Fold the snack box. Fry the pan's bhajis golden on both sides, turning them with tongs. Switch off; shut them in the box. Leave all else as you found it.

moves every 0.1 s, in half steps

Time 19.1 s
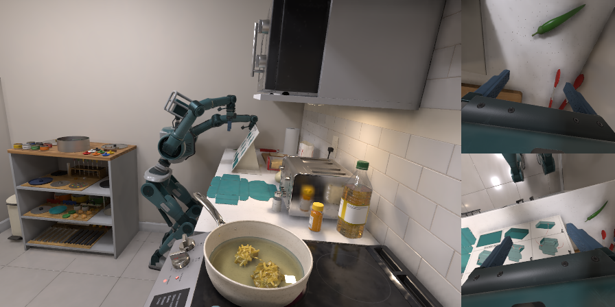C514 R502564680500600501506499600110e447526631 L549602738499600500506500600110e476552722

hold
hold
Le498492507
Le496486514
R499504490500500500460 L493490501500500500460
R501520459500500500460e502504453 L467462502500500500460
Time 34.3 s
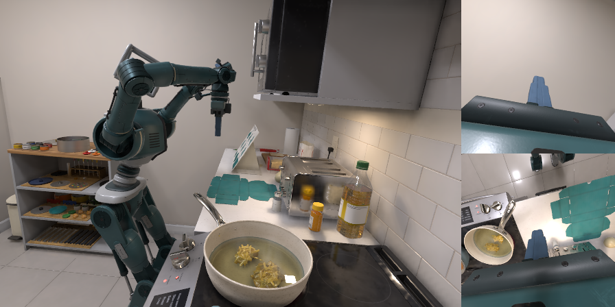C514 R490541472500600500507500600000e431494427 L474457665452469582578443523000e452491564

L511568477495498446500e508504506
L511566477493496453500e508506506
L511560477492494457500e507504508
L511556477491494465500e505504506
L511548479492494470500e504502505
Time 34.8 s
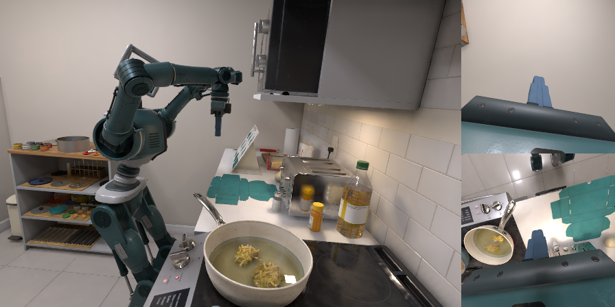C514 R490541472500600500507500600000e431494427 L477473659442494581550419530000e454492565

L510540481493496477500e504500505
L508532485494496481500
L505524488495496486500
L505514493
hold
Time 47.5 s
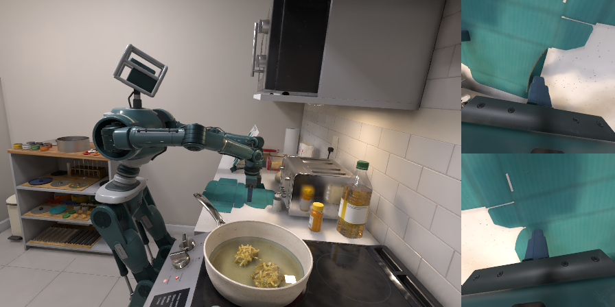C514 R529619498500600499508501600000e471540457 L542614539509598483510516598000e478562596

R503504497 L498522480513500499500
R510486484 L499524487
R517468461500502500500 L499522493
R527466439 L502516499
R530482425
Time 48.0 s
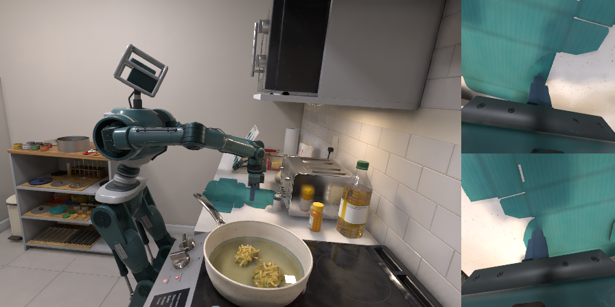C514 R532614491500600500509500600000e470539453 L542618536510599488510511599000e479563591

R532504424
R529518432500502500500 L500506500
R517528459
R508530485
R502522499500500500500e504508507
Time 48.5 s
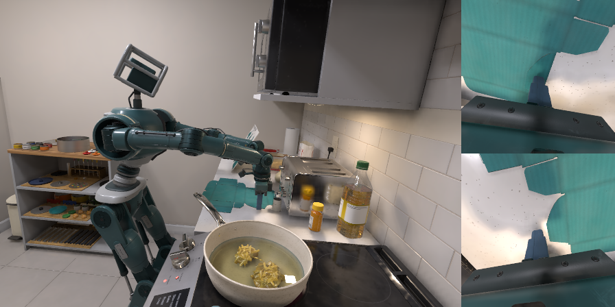C514 R537619477500600500510500600000e470544450 L542618536509599489510511599000e479563591

hold
hold
hold
R502500509 L500508500
R503500513 L500510500
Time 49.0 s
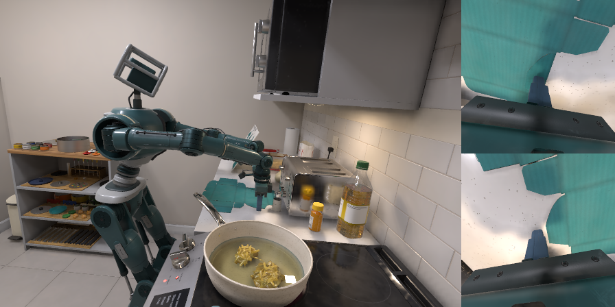C514 R537619478500600500510500600000e470544451 L542618536510599489510511599000e479563591

R503500516
R503500513503500500500
R502498509514500498500
R501494507527500498500
R501488507533500498500
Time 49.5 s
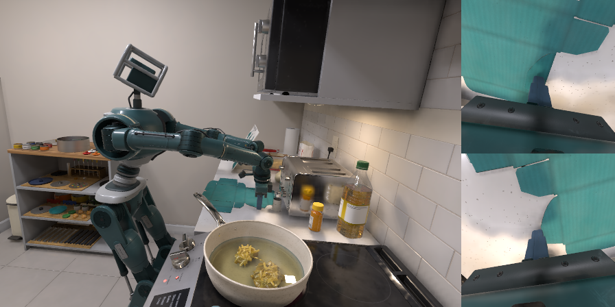C514 R537618480501599512510488599000e470544449 L542618536510599489510510599000e479563591

R501484510533500498500
R502480514529500496500
R503480519522500494500
R502482527513500491500
R502486536504502489500
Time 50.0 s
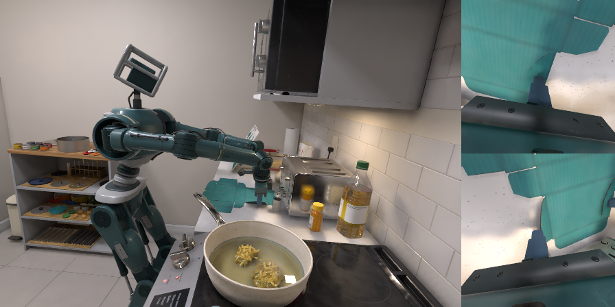C514 R538613483507595530509469595000e467545440 L542618536510599489510510599000e479563591

R503494543491504489500
R504504544481502490500
R504514541478500496500
R505512533476500500500
R502518527480502502500
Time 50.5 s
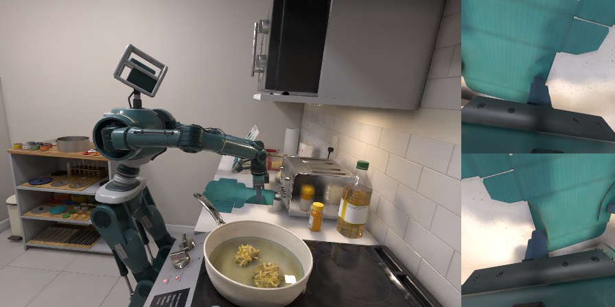C514 R539614493512598513509486599000e469540448 L542618536510599488510511599000e479563591

R503522521489500502500 L500506500
R502524511496500501500 L502490506506500500500
R501520504 L505468512508500501500
R500496497496500501500e501490510 L505450524513500499500
R499470490490500501500 L505446533514500498500
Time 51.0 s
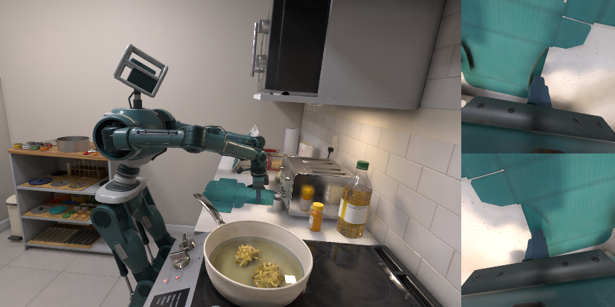C514 R539616495511599508510491599000e471541454 L543611540510599496510504599000e480559590

R499450477487500501500 L504466526511500498500
R495450467484500500500 L501486510
R498468473489500502500
R499488490 L500500500
hold
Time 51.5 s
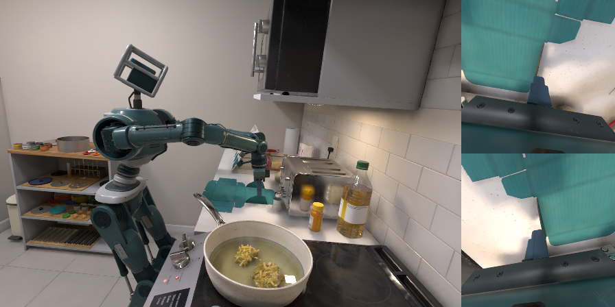C514 R538608490510599499510500600000e470535454 L543608542510599499510500600000e480556591

hold
hold
hold
hold
R461498505499500496500 L461502495500500497540
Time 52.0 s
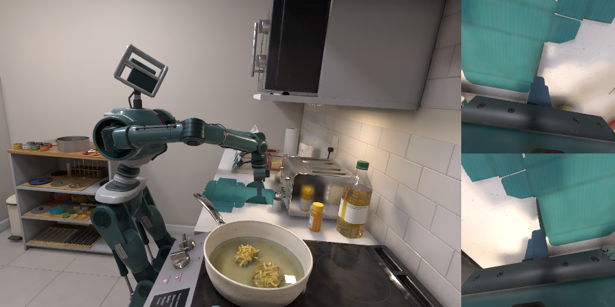C514 R538608490510599499510500600000e470535454 L543608542511599499510500600000e480556591

R420496512498500491500 L421504489499498493540
R396494514496498490500 L399504488501498492540
R394496516498498491500e470442460 L396502487499498493540e483522557
R397498516498500491500 L397506486499500493540
R397498516498500491500 L399506488499500493540
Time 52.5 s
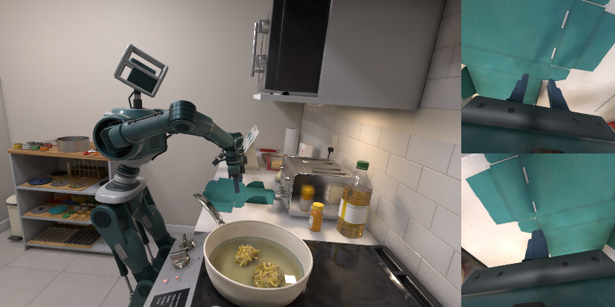C514 R511607494519598497509501600000e462520442 L517609539518598499509500600043e476561607

R394496516496498493500 L407520488499498493540
R394498516496498493500 L421538489499498493540
R397500519496500493500e484460512 L451546492500500494540
R397504521498500491500e487462522 L480542499499500496534
R398504523498500491500e495470531 L498528501
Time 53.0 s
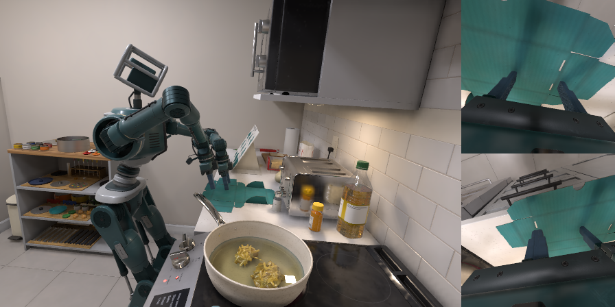C514 R484607499528596494508504600000e457510443 L503618537524597498508500600088e473566611

R399508524499500493500e502480538 L500514500500500500500
R415532521498498491500 L500508500
R435564514498498491500 L501510502
R476586505494500484500 L501512502
R508590501495500476500
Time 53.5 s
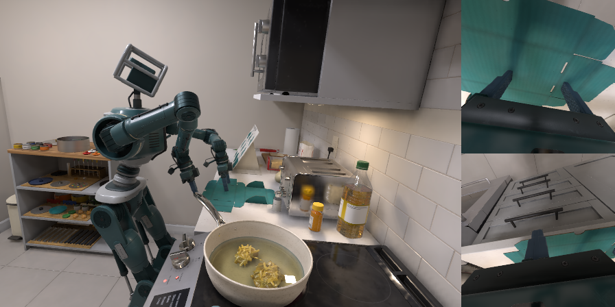C514 R468620503539592491508507599000e464514457 L503618537525597498508500600099e473567611

R517562501496498480500 L501514502
hold
R506502500500500497500
R503500500
hold
R503500500
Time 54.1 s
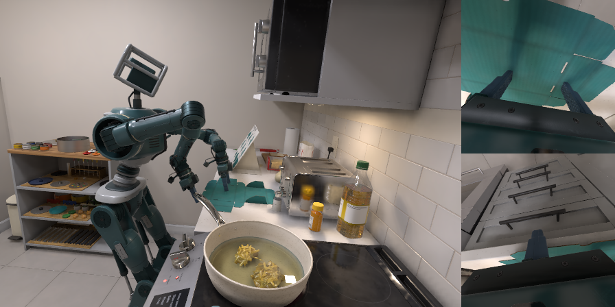C514 R470626503545589490508507599000e468521463 L503618537525597498508500600099e473567611

R510496499500500497500
R517492498500500494500 L501516502
R516476500
R511460498
R514454498504500507500
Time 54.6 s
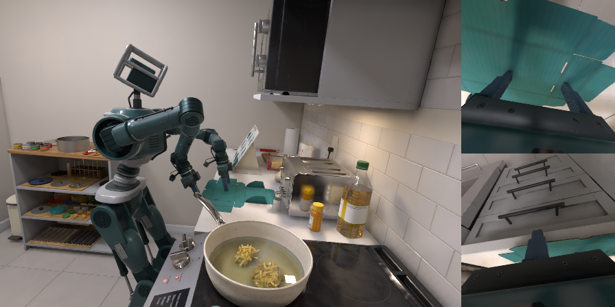C514 R472621502547588490508507599000e466517461 L503618537525597498508500600099e473567611

R521454497507502517500
R534458497510502523500
R546464497511500525500e472480432
R554478498512500526500e485514428
R558494497512500529500e495534440
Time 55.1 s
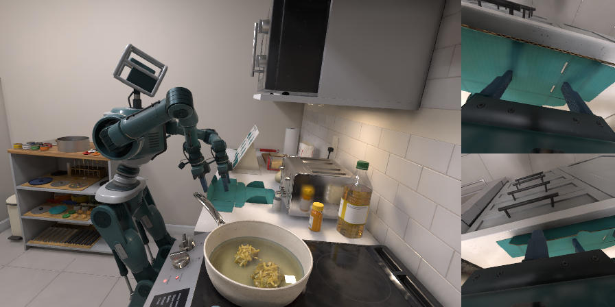C514 R480611502529596498508499600000e459512445 L503618537525597498507500600099e473567611

R557512495511498530500
R554524498508498530500
R540528497505498524500
R526522499503500516500
R517518498
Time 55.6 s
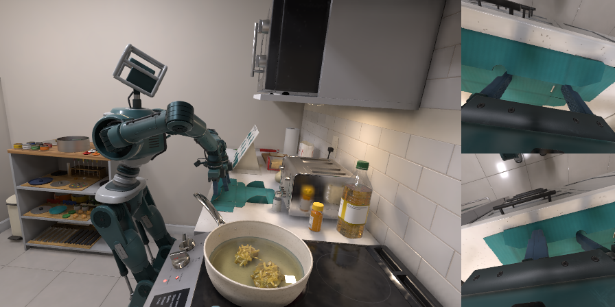C514 R490614501506600505508495600000e462522439 L503618537525597498507500600099e473567611

R514520498
hold
R510514499
R497500500498500501500
R479482500495500504500
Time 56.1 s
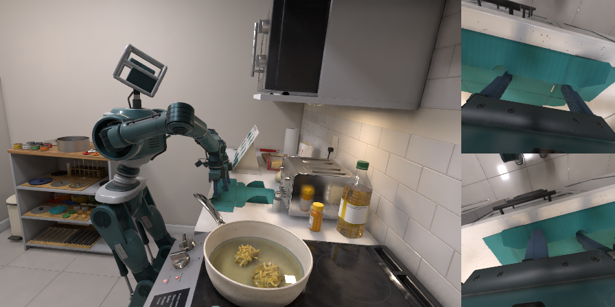C514 R490615501505600505508495600000e462522439 L503618537525597498507500600099e473567611

R460474503492500507500
R449476505494498508500
R453484504495500504500e491472505
R462488502497500497500
R477494501
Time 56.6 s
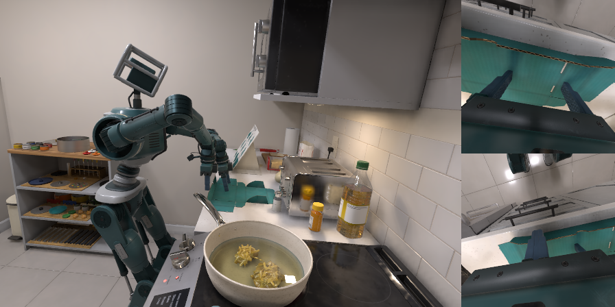C514 R479609502503600500508500600000e460515441 L503618537525597498507500600099e473567611

R491498502500500497500
hold
hold
R502502499
hold
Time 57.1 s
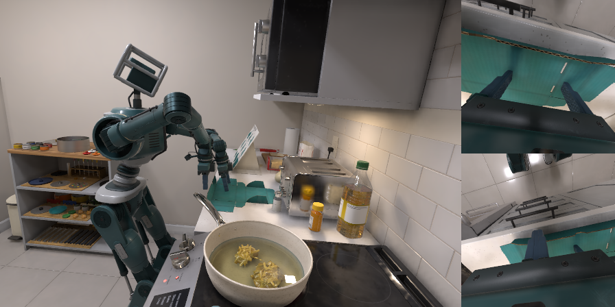C514 R477609502504600500508500600000e459514441 L503618537525597498507500600099e473567611

R499500487
R497496460500498503500
R494504441500498506500
R490526443500498506500
R500536455500498506500e493538458
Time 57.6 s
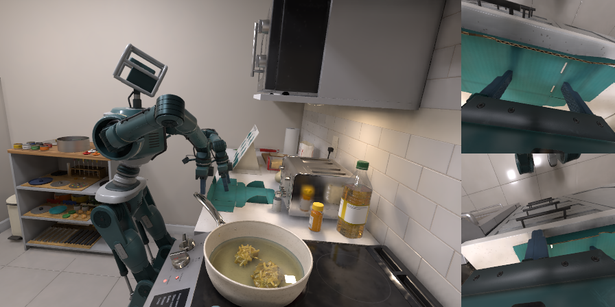C514 R475611491501600500506500600000e455516432 L503618537525597498507500600099e473567611

R528522468e498540467
R551506479
R560500493502500499500
R558502508507500499500
R552502526516500500500
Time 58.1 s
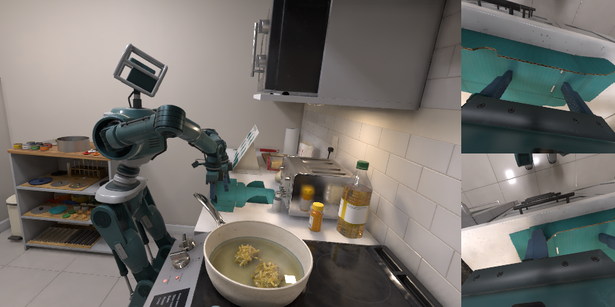C514 R488613489500600504506496600000e456524428 L503618537525597498507500600099e473567611

R541500541523500499500
R525500553524500497500
R508500557524500497500
R486500557524500497500e503512500
R480502544520500498500e499506496
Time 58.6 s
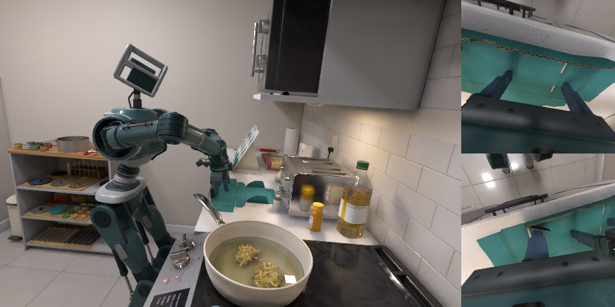C514 R490613502502597525506475597000e458529428 L503618537525597498507500600099e473567611

R487500522
R503496497
R519488476
R524472463
R516448457
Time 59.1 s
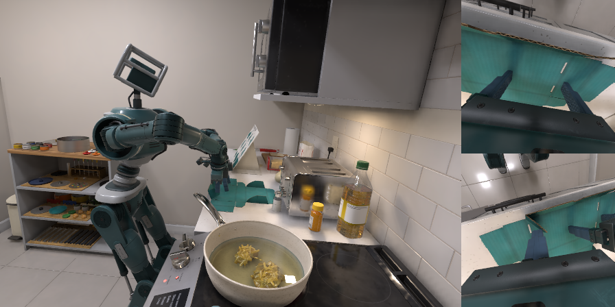C514 R492609498502596527506473596000e456529425 L503618537525597498507500600099e473567611

R524442466497500500528
R552462486490500498500
R579488502483500496500
R590502506480502496500e542490569
R589510502480502496500
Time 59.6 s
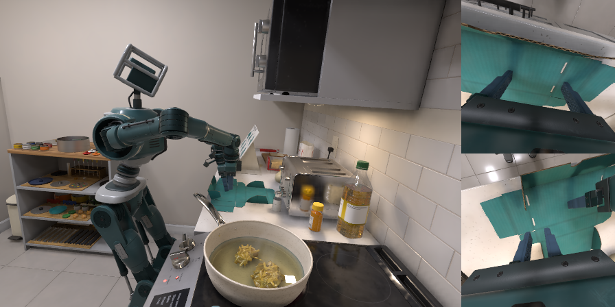C514 R509602496505599516506484598028e459526431 L503618537525597498507500600099e473567611

R588516497479502494500
R587522496480500496500
R588522495480500496500
R573518495483502496500
R540512497
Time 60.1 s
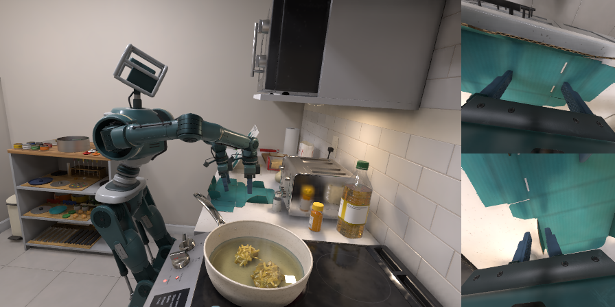C514 R529606495508600500506500600028e468531449 L503618537525597498507500600099e473567611

R513506499497500497500
hold
hold
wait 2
R503502500
R504502499
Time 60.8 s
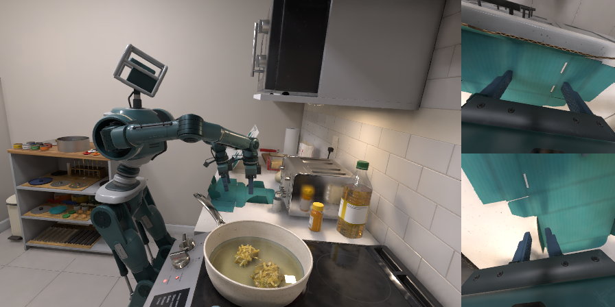C514 R529607494509600500506500600028e468531450 L503618537525597498507500600099e473567611

hold
hold
hold
R500522503
R500544503
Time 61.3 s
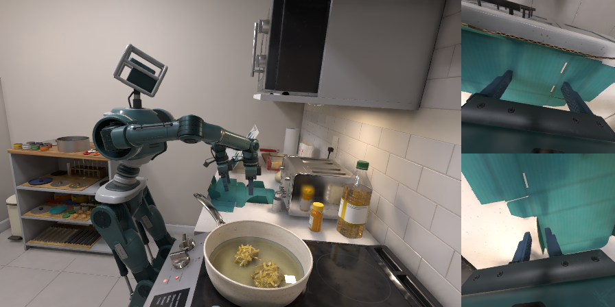C514 R529609495509600500506500600028e469532450 L503618537525597498507500600099e473567611

R500554503
R501550502
R501532502
hold
hold
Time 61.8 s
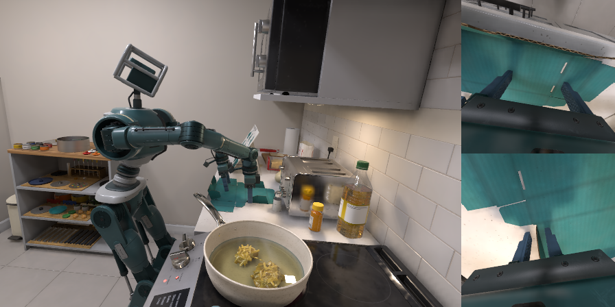C514 R529617495509600500506500600028e470537451 L503618537525597498507500600099e473567611

R500502500500500500472
hold
hold
hold
hold
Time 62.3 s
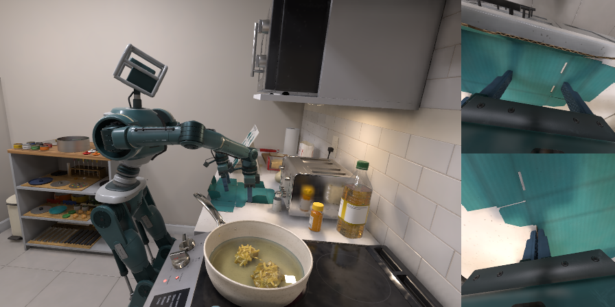C514 R529617495509600500506500600002e470537451 L503618537525597498507500600099e473567611

hold
hold
hold
R502498499
R499482498
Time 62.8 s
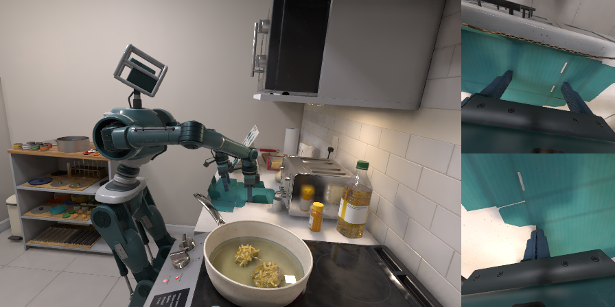C514 R529617495509600500506500600001e470537451 L503618537525597498507500600099e473567611

R493466498499500498500e493470492
R486460499498500489500e486452481
R482460500499500477500
R474464501496500469500
R470468502498500464500
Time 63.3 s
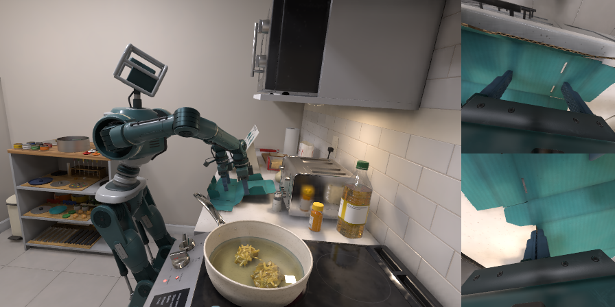C514 R524608495528596498507501600001e466526445 L503618537524597497509501600099e473567612

R464476502498500464500e474462467
R463482503498498464500e479478470
R461490505497498463500e486492475
R461494505497498463500e493510474
R464498505498498464500e500522482
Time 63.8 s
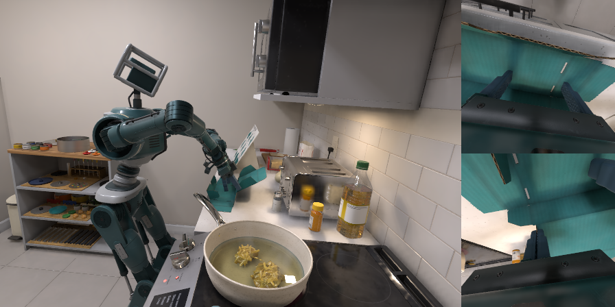C514 R515604495561579496507500600001e461520438 L503618537525597498509500600099e473567611

R467504505498498464500
R469508504497500466500
R469512504498500467500
R471516504498498467500
R474520504496498469500 L500512503
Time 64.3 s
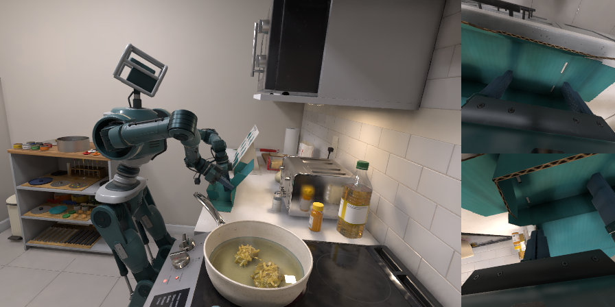C514 R508603496585552495507499600001e464527439 L503618537525597498509500600099e473567611

R483518505497500481500 L492486507500496503500
L485456510500496506500
L485428510500496506500
L481426511501496504460
R500516503500498506500 L470444518500498503500
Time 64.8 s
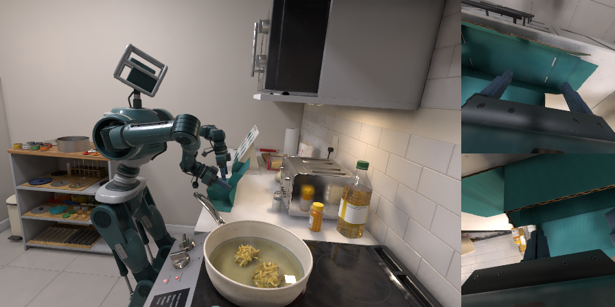C514 R506604496588546494507500600001e466531442 L498605539522598499506500600096e474561613

L461464526498498501500
L469482525493486504500
L487492519485472508500
L496498517482466510500
L498498515481466509500
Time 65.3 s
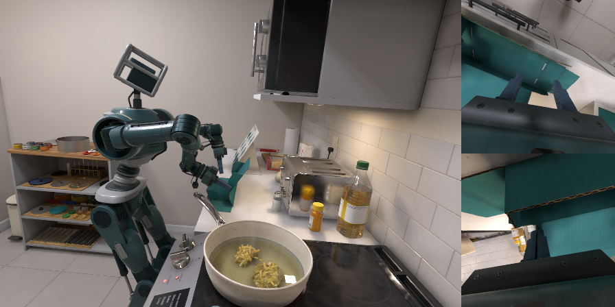C514 R506604496588546494507500600001e466531442 L493601545517598492487510599060e470560621

L496498514481466509500
L498498515481466509500
L498498515481466509500
L498498515481466509500
L498496515481464509500
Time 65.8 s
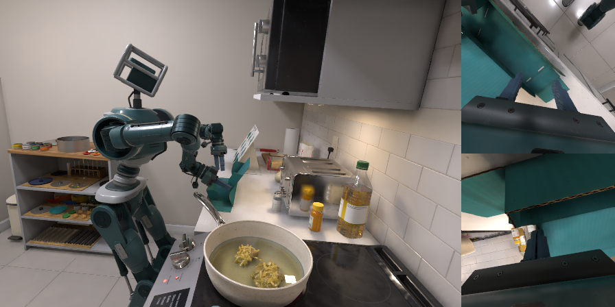C514 R506604496588546494507500600001e466531442 L491600549515597480456524586060e464563629

L499496517481464509500
L499498517481466509500
L500498516483466507540
L502500511484468512540
R501514502 L504502505486470515540
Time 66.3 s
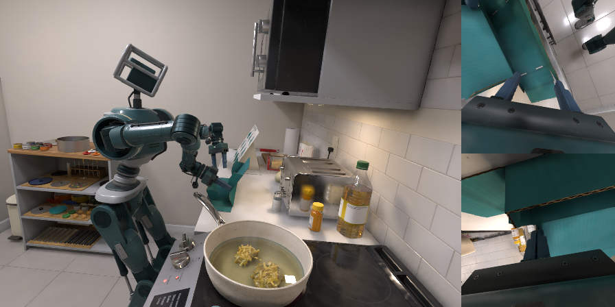C514 R506604496588546494507500600001e466531442 L491599552514594470429531564073e457565636

L507506502485472516540
L508506503485472516532
L507506505485472516500
L507506505486472515500
L508506503486472515500
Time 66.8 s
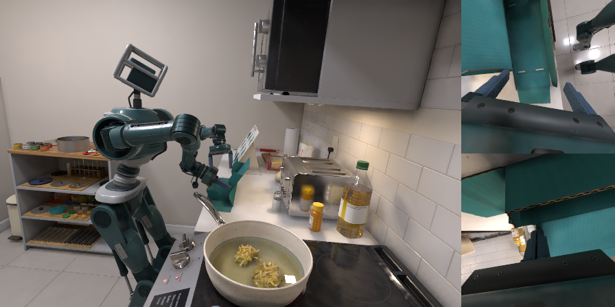C514 R506604496588546494507500600001e466531442 L493600553510591461412526539110e454566639

L508506503485472516500
L508506503485472516500
L507506505486472515500
L507506505486472515500
L507506505486472515500
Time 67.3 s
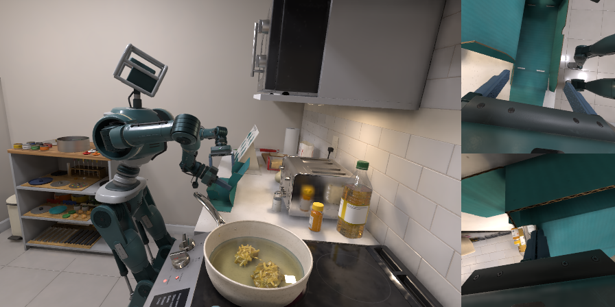C514 R506604496588546494507500600001e466531442 L494601554509587451402517512110e449568642

L505504503491482511500
L504502502
hold
hold
L501522489500504500500
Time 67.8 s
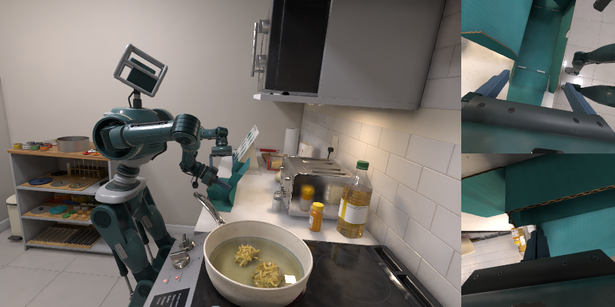C514 R506604496588546494507500600001e466531442 L495602554509586449401514506110e448568643

L503540479500508500500
L515536481500506506500
L529518488498502513500
L529516488492500518500
L522524486486500520500
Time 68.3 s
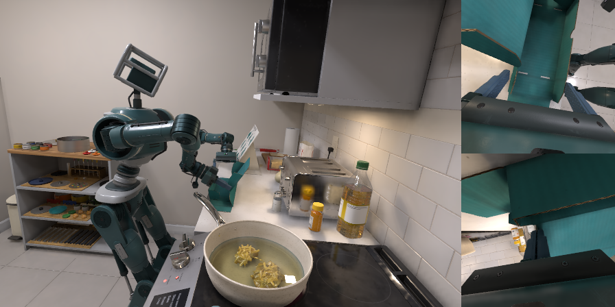C514 R506604496588547494507500600001e466531442 L499609549498584446401504509110e453573637

L517528483483500514500
L514526480484500506500
R504508499501502507500 L508520482
R509502498499506508500 L502516487
R516498497 L499514490
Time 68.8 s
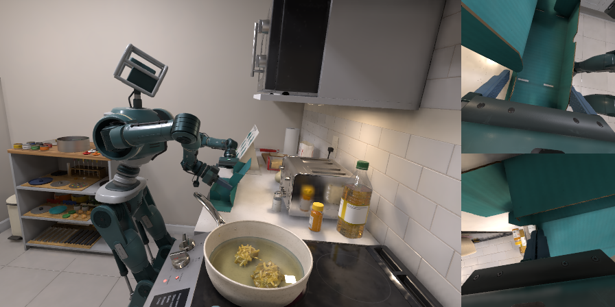C514 R508603496587549492509499600001e465530441 L501615545494579439400500509110e454577634

R519498497 L499514490
R519500497 L499512490
R519500497 L499514490
L499510493
hold
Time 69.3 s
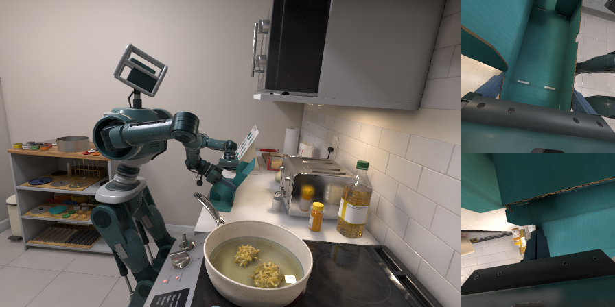C514 R511603495586550492509500600001e465529441 L501616544495579439400500509110e454578633

hold
R503502500 L499510496500502500496
hold
hold
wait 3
R503502500501500502521 L499508496
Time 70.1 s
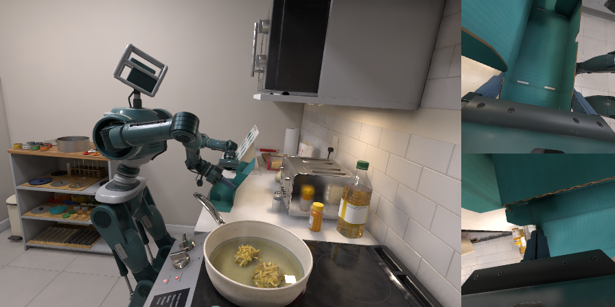C514 R511603495586550492509500600001e465529441 L501616544495579439400500509110e454578633

hold
R502500499500500500500
R502500499
hold
hold
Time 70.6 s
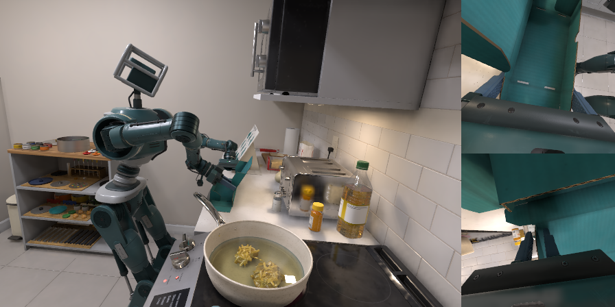C514 R511603495586550492509500600022e465529441 L501616544495579439400500509109e454578633

R497498500500500503500
R485484498504500510500
R473470497509502519500
R466464495510502523503
R471468491510500523478
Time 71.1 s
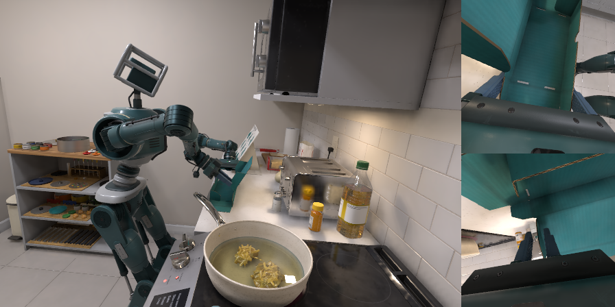C514 R506597495579561494511496599025e461524436 L501616544494579439400500509109e454579633

R484482479512498526500
R499498469518496530500
R507508462521496530500
R508508461521496530500
R507508462521494530500
